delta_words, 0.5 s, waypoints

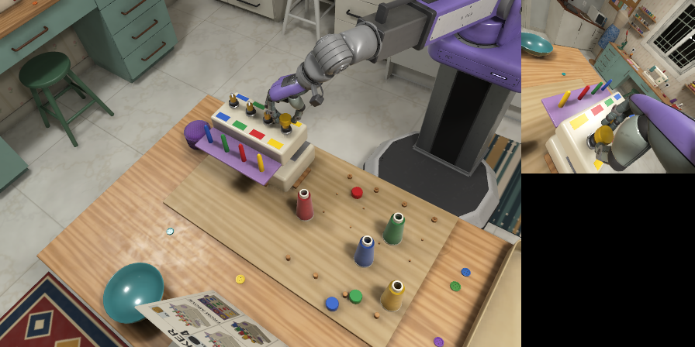R -27 782 721, 0 100 0, -96 0 28, 28, tips 15 26 122, 24 69 123, 6 68 122, -8 31 78, -18 32 70. Base. Camera 1037, -9 81 58, 99 11 0

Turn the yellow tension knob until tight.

R down 1 cw 1 close 19t501514496i499493499m500493498r500499496l501499496 B500500500
